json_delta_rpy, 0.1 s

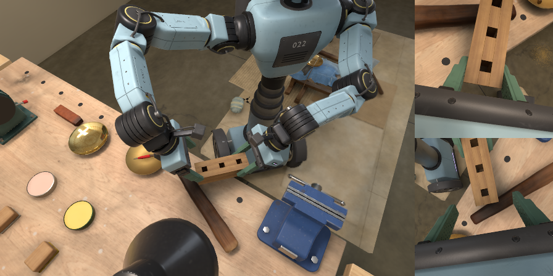R 442 -418 159, 0 41 -91, 100 2 1, 90. L 441 -293 81, 1 -66 -75, -100 -2 0, 50. Camera 731 -418 714, -53 7 -84, 20 98 -4

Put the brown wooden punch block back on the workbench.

{"right": {"position": {"x": -0.5, "y": 2.4, "z": -9.3}, "grip": 0.73}, "left": {"grip": 0.36}}
